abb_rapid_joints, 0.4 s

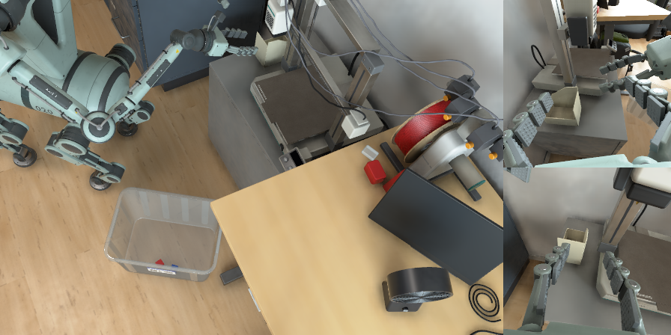R joints 56 11 -66 92 27 -48 32, 657 192 692, 63 63 -45, 71 -70 0, 60. L joints 98 -21 109 113 -36 -115 65, 609 294 758, 74 -56 -36, -55 -82 14, 116. Torso joints 152. Camera 850 -812 1794, -4 46 -88, 96 27 9
T_ROB_R: MoveAbsJ [56.0,11.4,-65.7,92.5,27.3,-48.2,31.6], vmax, fine, tool0;
T_ROB_R: g_MoveTo 60.0;
T_ROB_L: MoveAbsJ [98.3,-20.8,109.4,112.7,-36.2,-115.3,65.2], vmax, fine, tool0;
T_ROB_L: g_MoveTo 116.0;
Set_torso [152.5];

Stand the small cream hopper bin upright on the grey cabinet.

T_ROB_R: MoveAbsJ [55.0,16.2,-64.5,101.2,28.0,-52.1,32.7], vmax, fine, tool0;
T_ROB_L: MoveAbsJ [98.3,-20.8,109.4,112.7,-36.2,-115.2,65.2], vmax, fine, tool0;
